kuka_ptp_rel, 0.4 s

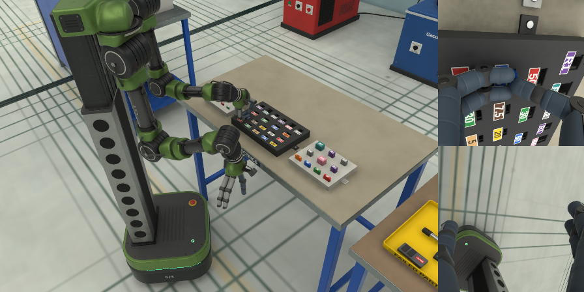R joints 31 -2 122 14 -110 98, 377 -446 77, -14 -44 -89, -57 -70 43, 126, tips 0 -75 146, 12 74 147, -12 74 147. L joints -37 -2 107 -55 -81 -113, 491 76 40, 29 17 -94, 78 53 33, 0, tips 0 9 127, 12 -5 129, -12 -5 129. Torso joints 685. Base. Camera 344 -1299 1080, 0 75 -66, 100 -6 -7

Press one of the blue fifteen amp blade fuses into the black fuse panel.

R: PTP_REL {A1 0.19, A2 -0.26, A3 0.31, A4 0.10, A5 0.01, A6 -0.15}
L: PTP_REL {A1 1.36, A2 -0.38, A3 6.97, A4 2.04, A5 -3.15, A6 -6.16}
L: GRIP(4.3)
L: SET_thumb({thumb_x 0.0, thumb_y 7.4, thumb_z -0.3})
L: SET_index({index_x 0.0, index_y -3.5, index_z -0.9})
L: SET_middle({middle_x 0.0, middle_y -4.5, middle_z -0.3})
